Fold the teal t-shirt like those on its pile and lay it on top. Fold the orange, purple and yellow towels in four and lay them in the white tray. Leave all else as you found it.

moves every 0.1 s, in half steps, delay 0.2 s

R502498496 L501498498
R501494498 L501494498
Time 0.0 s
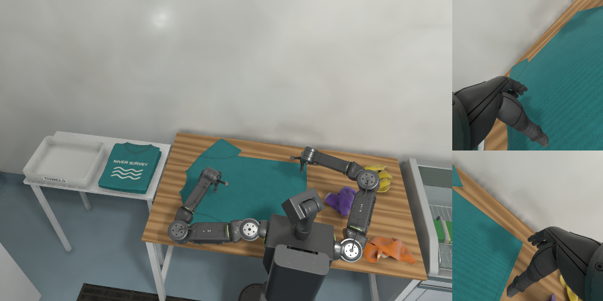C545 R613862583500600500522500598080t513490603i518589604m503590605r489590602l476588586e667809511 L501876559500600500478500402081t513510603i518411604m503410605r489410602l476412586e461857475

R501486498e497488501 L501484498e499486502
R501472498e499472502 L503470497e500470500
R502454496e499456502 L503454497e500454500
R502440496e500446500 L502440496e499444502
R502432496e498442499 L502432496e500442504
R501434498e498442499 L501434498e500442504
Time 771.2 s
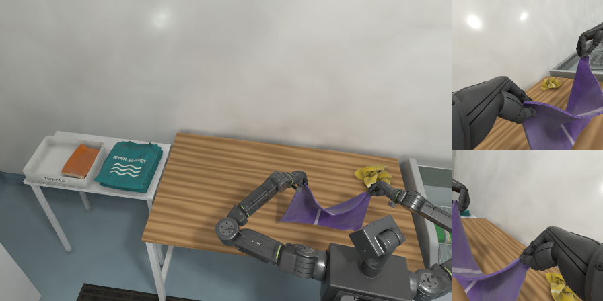C545 R672826510452584526482462591000t511537604i518539605m503543607r489538603l477540592e753807428 L601826519549587503450531419000t512469605i518459605m502457606r489461602l476460592e513819452

R511502489498500499500 L504502495497502501500
R523504481496502498500 L508506492
R533504477494504498500 L511508489496502500500
R537504474494504498500 L512508488
R537504474494504498500 L512508488496502498500
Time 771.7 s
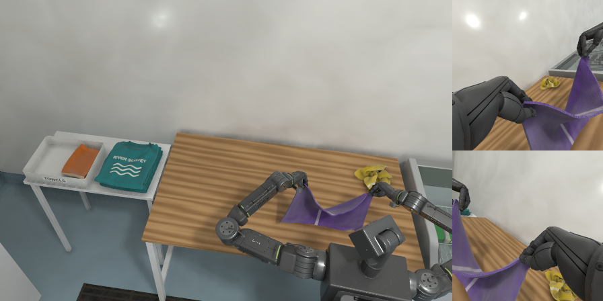C545 R674826509453585525483464591000t511537604i518539605m503543607r489538603l477540592e754807426 L601826518549587501449530419000t512469605i518459605m502457606r489461602l476460592e513819453

R535506473494504498500 L511508489496502498500
R537506474495504496500 L511508489496502498500
R537506474495504496500 L511508489496502500500
R537504474493504495500 L511508489496502500500
R535504473493504497500 L511508489496504500500
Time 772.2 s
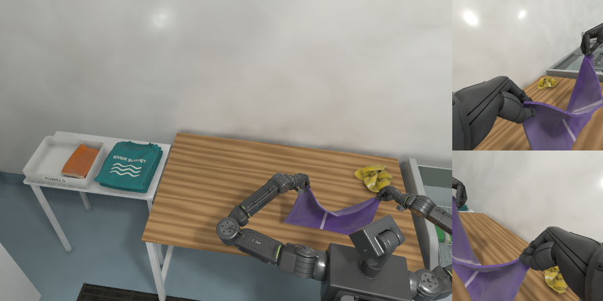C545 R681828504455586523485467593000t511537604i518539605m503543607r489538603l477540592e757807419 L603828516550587499448528419000t512469605i518459605m502457606r489461602l476460592e514820453

R535504473494504498500 L511508489496504498500
R536506476494504498500 L511508489496502498500
R536506476494506498500 L511508489496502498500
R537506474495506496500 L511508489496502500500
R535506473495504496500 L511508489496502500500
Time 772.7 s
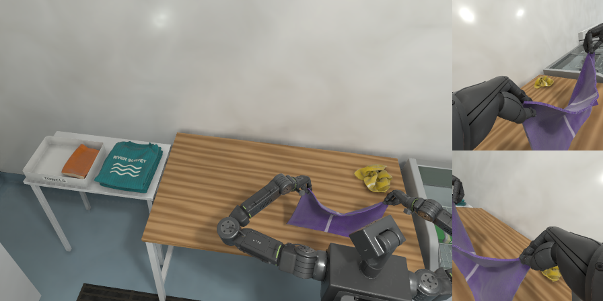C545 R689829499457588521487471595000t511537604i518539605m503543607r489538603l477540592e759808411 L606830515550586495447526419000t512469605i518459605m502457606r489461602l476460592e514821454

R534504475495504496500 L511508489496502500500
R525502482494502498500
L505502493
R504500495
hold
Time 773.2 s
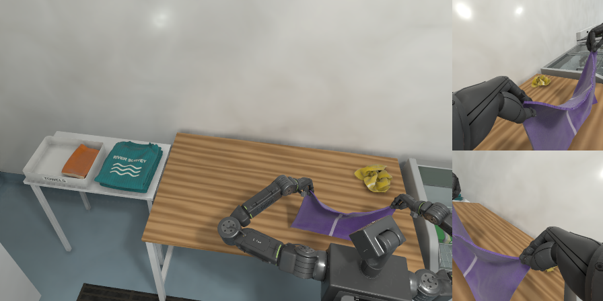C545 R695830495460590519489475596000t511537604i518539605m503543607r489538603l477540592e760808404 L608832513550586492446524419000t512469605i518459605m502457606r489461602l476460592e515822455

hold
hold
B499503500
B498509501
B497517502
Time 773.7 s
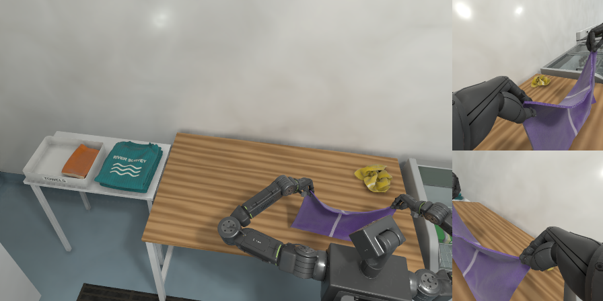C545 R696830494460590518489476596000t511537604i518539605m503543607r489538603l477540592e760808404 L608832513550586492446524419000t512469605i518459605m502457606r489461602l476460592e515822455

B495526503
B493534504
B492541505
B491547506
B489553506
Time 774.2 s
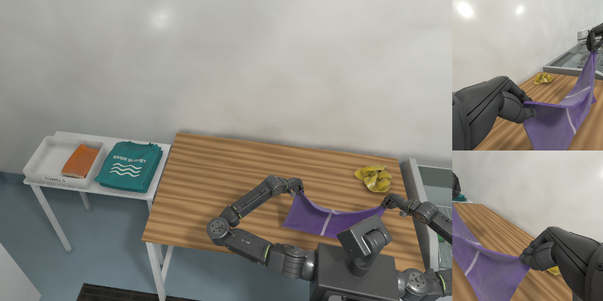C545 R681830495460590518488476596000t511537604i518539605m503543607r489538603l477540592e749808405 L594832513550586492447524419000t512469605i518459605m502457606r489461602l476460592e503822454

B488558506
B488561507
B487564508
B486566508
B486567508
